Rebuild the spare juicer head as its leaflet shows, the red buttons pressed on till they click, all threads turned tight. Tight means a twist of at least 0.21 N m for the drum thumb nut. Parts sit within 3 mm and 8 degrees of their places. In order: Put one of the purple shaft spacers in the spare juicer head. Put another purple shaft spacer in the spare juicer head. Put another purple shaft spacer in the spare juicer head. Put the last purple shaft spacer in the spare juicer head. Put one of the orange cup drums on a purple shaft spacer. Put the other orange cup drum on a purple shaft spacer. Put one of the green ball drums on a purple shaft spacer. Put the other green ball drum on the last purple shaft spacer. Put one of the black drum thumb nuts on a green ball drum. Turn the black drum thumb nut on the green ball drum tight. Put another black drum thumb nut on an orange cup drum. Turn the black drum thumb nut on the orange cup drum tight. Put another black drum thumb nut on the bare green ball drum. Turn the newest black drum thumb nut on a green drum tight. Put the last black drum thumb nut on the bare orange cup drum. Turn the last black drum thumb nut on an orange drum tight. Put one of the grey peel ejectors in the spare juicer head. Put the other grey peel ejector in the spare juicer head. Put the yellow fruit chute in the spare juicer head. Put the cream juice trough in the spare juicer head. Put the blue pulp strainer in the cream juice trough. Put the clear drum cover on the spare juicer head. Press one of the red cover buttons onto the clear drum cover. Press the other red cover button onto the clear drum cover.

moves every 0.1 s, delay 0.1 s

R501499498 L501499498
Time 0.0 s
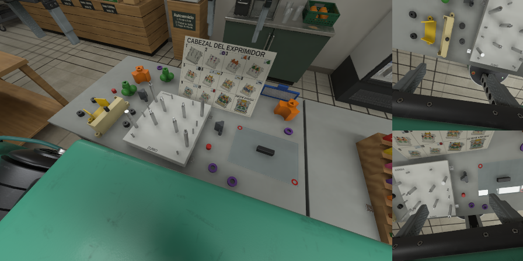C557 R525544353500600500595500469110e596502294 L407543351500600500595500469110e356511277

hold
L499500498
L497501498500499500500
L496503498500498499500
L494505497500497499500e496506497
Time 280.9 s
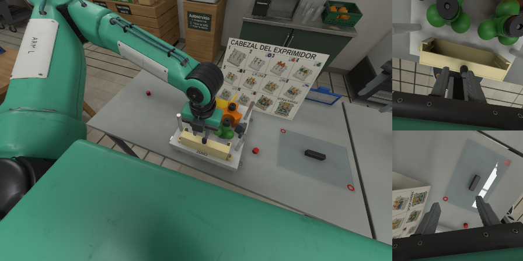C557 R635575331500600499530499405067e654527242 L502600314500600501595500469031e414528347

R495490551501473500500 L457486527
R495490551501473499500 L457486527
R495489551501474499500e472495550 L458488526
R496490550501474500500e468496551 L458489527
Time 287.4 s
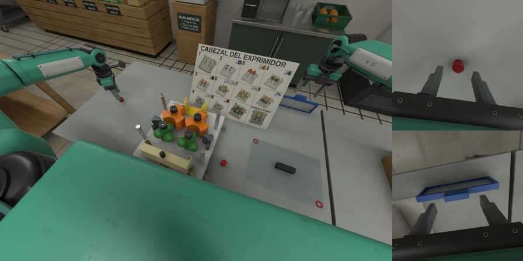C557 R632614377500600500592500462078e635548283 L393630391500600500537501407052e358552307

hold
hold
R500505501
R500511502
R500516502
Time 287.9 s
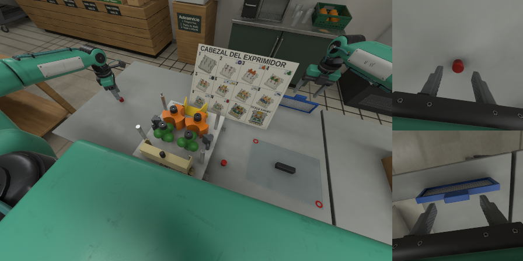C557 R632617377500600500592500462078e634549284 L393630391500600501537501407052e358552307

R501518501501500500500
R501515500
R501510498
hold
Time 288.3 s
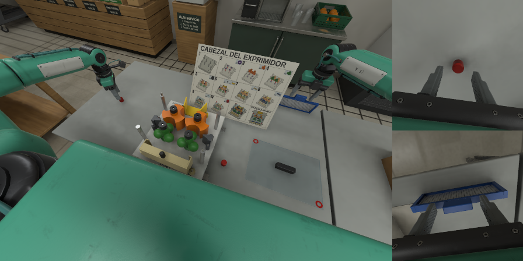C557 R632624378500600501592500462078e633553285 L393630391500600501537501407052e358552307

R500500499
R500499499500500500460
R500500499500500500460
R501500498500500500460e497498503 Le503500503
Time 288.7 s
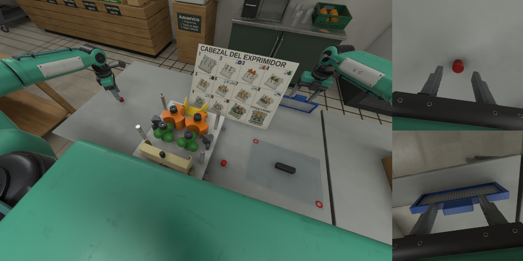C557 R632624378500600500592500462055e633553285 L393630391500600501537501407052e358552307

R501499498500500500460
R500499498500500500490
R500499499500500500490
R501499499500500500490
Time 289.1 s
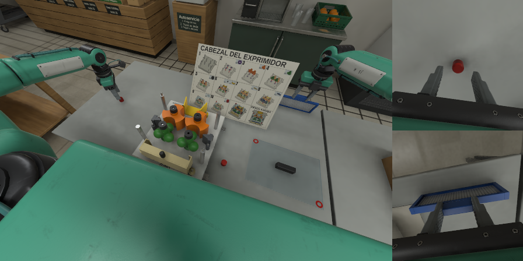C557 R632624378500600500592500462049e633551285 L393630391500600501537501407052e358552307

hold
R500499498
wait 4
R500487499
R500473499
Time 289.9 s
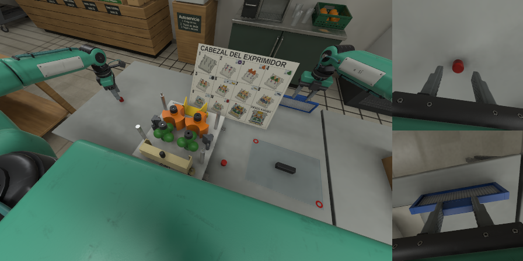C557 R632623378500600500592500462049e633551285 L393630391500600501537501407052e358552307

R500463498
R500459498
R501453499
R501449499
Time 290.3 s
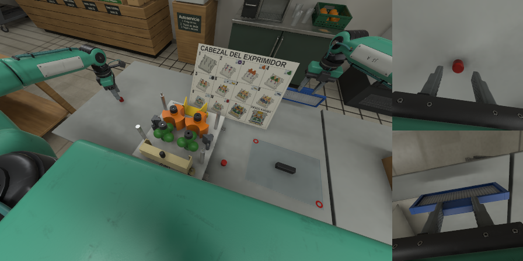C557 R632607378500600500592500462049e634543284 L393630391500600501537501407052e358552307

R500446499
R500446498
R500446498
R501446498
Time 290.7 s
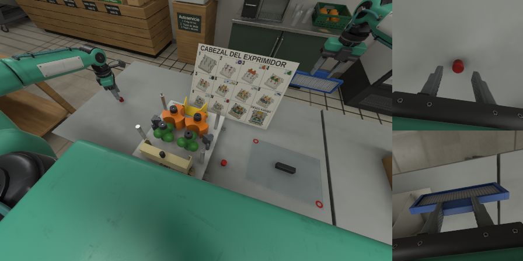C557 R632584378500600500592500462049e631533284 L393630391500600501537501407052e358552307

R500446499
R499447498
R496449496e482476507
R491452493e485476503
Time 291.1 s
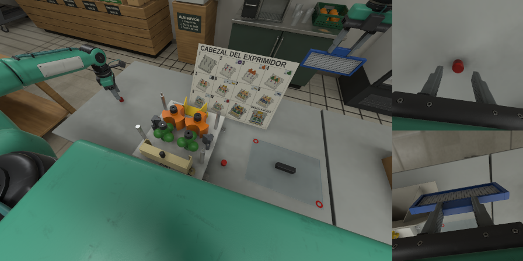C557 R632561378500600500592500462049e626522285 L393630391500600501537501407052e358552307

R476465486e497482494
R462480480e507487486
R455491476
R453496475500500501500
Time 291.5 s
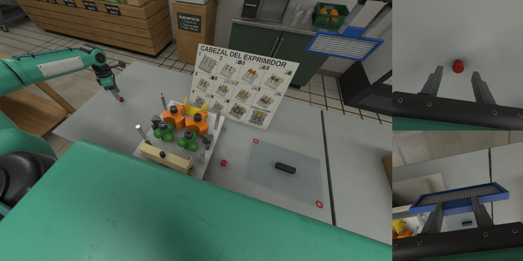C557 R620548372501600501592499462049e628515279 L393630391500600501537501407052e358552307

R453499476
R453500476
R452501475
R452503475
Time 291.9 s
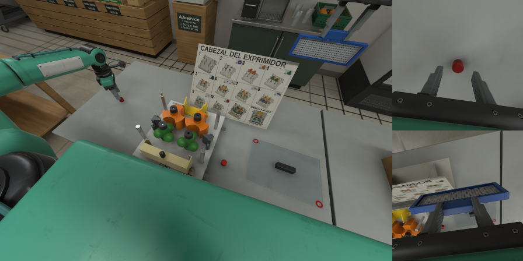C557 R599548362501600501592499462049e631513275 L393630391500600501537501407052e358552307

R452504475e497494500
R452504476e494493502
R451505476e493495504
R452506476e491496507
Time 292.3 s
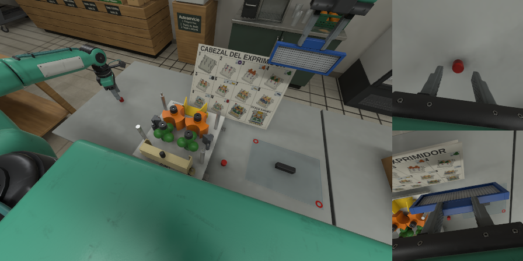C557 R578550352501600501592500462049e630510275 L393630392500600501537501407052e359552308

R453506476e490495507
R453506476e487494509
R453507475e485494511
R453507475e483494512
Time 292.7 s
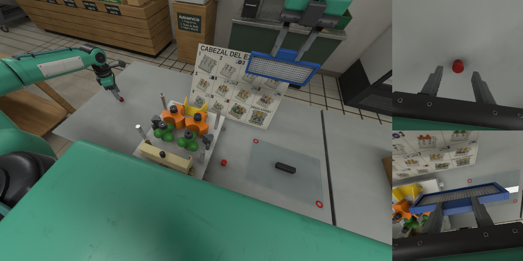C557 R558553342501600501592500462049e625507278 L393630392500600501537501407052e359552307

R453508476e481494514
R453509476e478494515
R453510476e476494515
R454510476e474494516
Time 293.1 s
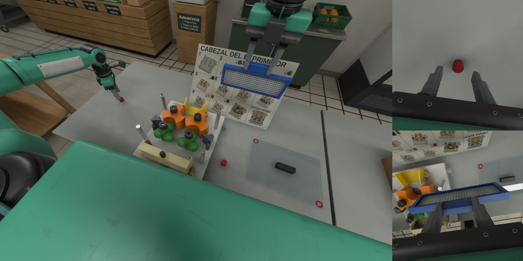C557 R537557331501600500592499462049e616504283 L393630392500600501537501407052e359552308

R454510476e472494516
R454511476e469494516
R454512476e467496516
R455513477e465496516
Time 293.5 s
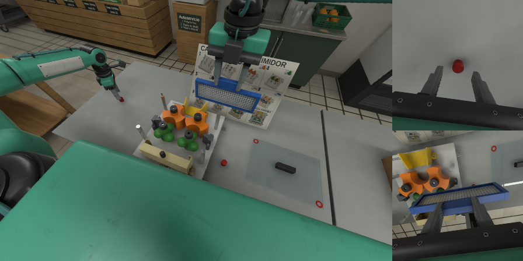C557 R517562321501600500592499462049e602501290 L394630392500600501537501407052e359552308

R455515477e463497515
R456515477e462499514
R456517477e460501514
R457519477e458502513
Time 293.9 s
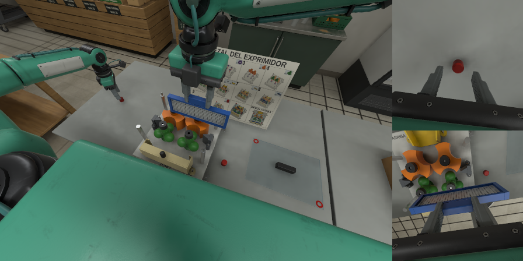C557 R497569312501600500592499462049e585499296 L394630392500600501537501407052e359552308

R458522478e457504512
R460526480e458507511
R467531483e462511511
R476534487e469513510
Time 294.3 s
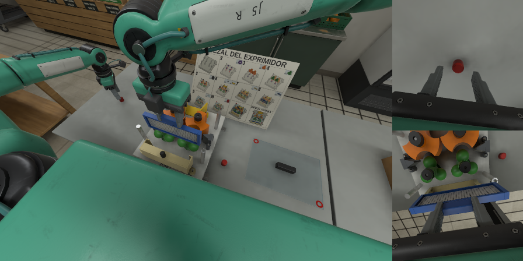C557 R479580303501600500592499462049e567501300 L394630392500600501537501407052e359552308

R488531492
R497523496
R501512498
R501503499
